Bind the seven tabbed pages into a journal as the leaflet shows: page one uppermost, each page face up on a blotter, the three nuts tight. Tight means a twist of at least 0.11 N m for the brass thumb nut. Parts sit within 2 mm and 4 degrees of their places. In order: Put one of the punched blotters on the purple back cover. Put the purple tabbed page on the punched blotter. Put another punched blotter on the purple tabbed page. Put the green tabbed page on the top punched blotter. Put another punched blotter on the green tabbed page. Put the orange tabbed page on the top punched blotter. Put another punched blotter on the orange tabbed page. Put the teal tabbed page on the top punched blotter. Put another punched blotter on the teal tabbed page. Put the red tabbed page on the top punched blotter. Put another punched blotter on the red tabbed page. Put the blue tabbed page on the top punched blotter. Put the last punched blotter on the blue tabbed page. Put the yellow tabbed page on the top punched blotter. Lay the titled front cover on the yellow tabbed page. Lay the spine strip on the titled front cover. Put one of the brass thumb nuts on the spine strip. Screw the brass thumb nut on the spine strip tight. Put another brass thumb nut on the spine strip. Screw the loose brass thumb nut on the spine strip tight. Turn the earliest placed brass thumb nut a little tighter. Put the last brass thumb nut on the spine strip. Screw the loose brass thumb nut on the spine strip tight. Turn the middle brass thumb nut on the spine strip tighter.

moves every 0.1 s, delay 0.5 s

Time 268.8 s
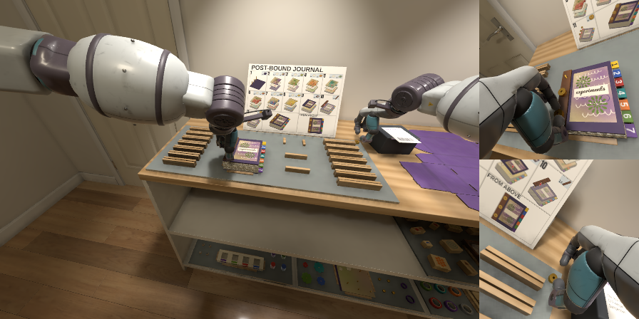C537 R623595410501600505515495599016t524533634i526584635m509554593e645533269 L489591372499600501529501404005t525461633i527426635m508445579e387508319

L502499499499461499500t499503500m500500507
R501502500 L502499498499449500500t499500500i500498501m500500508e550498522
L503501498499443501500t500498500m500500507e554496521
L503501498499443502500i500501500m500500506e555489516
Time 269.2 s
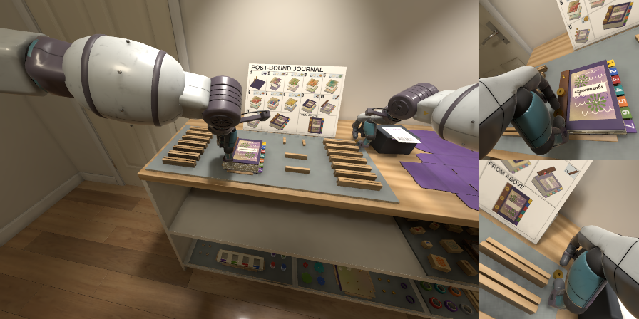C537 R623601410501600505514495599016t524533634i526584635m509554593e645536269 L489592372499600501524501403007t525462633i526424636m508445579e386509318

Rt499499500 L502501499499451502500t500499500m500500504e548485510
L502500500500462502500e536485505
L501500500500478502500
hold
